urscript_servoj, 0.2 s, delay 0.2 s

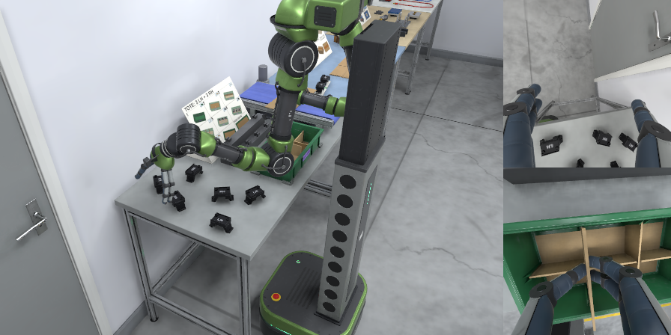R joints -6 -26 122 33 -91 97, 303 -152 984, 3 -11 -99, 1 -99 11, 0, tips 0 -7 144, 12 8 146, -12 8 146. L joints 54 2 123 35 -80 118, 410 572 1169, 24 34 -91, 97 -17 19, 126, tips 0 75 145, 12 -74 147, -12 -74 147. Torso joints 828. Base. Camera -434 1362 2032, 41 -70 -58, -87 -50 -1
servoj([-0.1049, -0.4459, 2.1233, 0.5800, -1.5822, 1.6922]) # right
rq_move(255) # right
set_thumb([0.000, -0.007, 0.144]) # right
set_index([0.012, 0.008, 0.146]) # right
set_middle([-0.012, 0.008, 0.146]) # right
servoj([0.9486, 0.0297, 2.1423, 0.6151, -1.4044, 2.0523]) # left
rq_move(0) # left
set_thumb([0.000, 0.075, 0.145]) # left
set_index([0.012, -0.074, 0.147]) # left
set_middle([-0.012, -0.074, 0.147]) # left
set_torso([0.828])
set_base([0.000, 0.000, 0.0000])

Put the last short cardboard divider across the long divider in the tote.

servoj([-0.1037, -0.4322, 2.0895, 0.5801, -1.5800, 1.6896]) # right
set_thumb([0.000, 0.017, 0.130]) # right
set_index([0.012, -0.014, 0.135]) # right
set_middle([-0.012, -0.014, 0.134]) # right
set_base([0.000, 0.000, 0.0002])
